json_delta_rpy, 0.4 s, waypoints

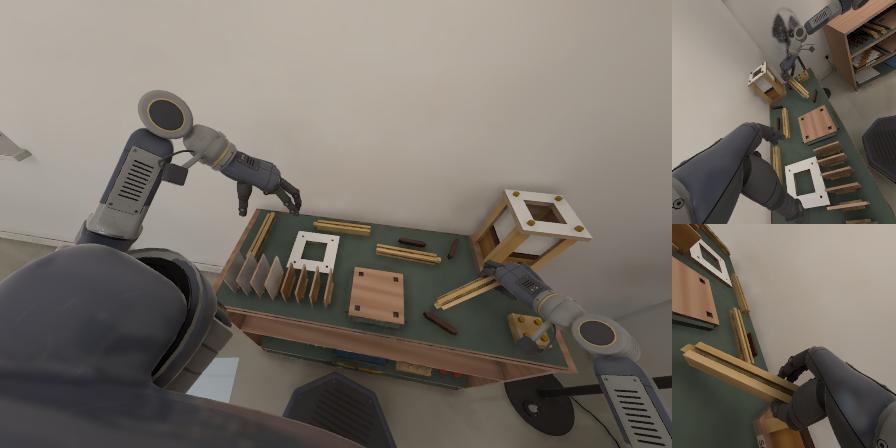R 538 -245 180, 50 4 -86, 52 78 34, 24, tips 15 27 124, 24 65 125, 6 66 125, -10 41 57, -22 41 52. L 359 312 389, 0 1 -100, -48 88 0, 96, tips 15 12 123, 24 -105 124, 6 -106 125, -10 -40 66, -22 -39 60. Base. Camera 103 32 753, 59 27 -76, 41 -91 0

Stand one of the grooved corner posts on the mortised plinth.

{"right": {"position": {"x": -19.6, "y": 48.2, "z": 49.0}, "rotation": {"roll": -15.4, "pitch": -18.1, "yaw": 19.6}, "grip": 0.09, "thumb": {"thumb_x": 2.3, "thumb_y": 23.4, "thumb_z": -7.9}, "index": {"index_x": -1.3, "index_y": -12.4, "index_z": -4.1}, "middle": {"middle_x": -0.4, "middle_y": -11.7, "middle_z": -4.1}, "ring": {"ring_x": -0.6, "ring_y": 2.4, "ring_z": -1.5}, "little": {"little_x": 0.0, "little_y": 0.9, "little_z": -0.9}}, "left": {"position": {"x": 0.1, "y": -0.1, "z": -0.2}, "thumb": {"thumb_x": 0.0, "thumb_y": -0.3, "thumb_z": 0.1}, "index": {"index_x": -0.4, "index_y": -0.2, "index_z": -0.1}, "middle": {"middle_x": -0.5, "middle_y": 0.0, "middle_z": 0.0}, "ring": {"ring_x": -0.1, "ring_y": -0.1, "ring_z": 0.6}, "little": {"little_x": 0.4, "little_y": 0.0, "little_z": 0.3}}}
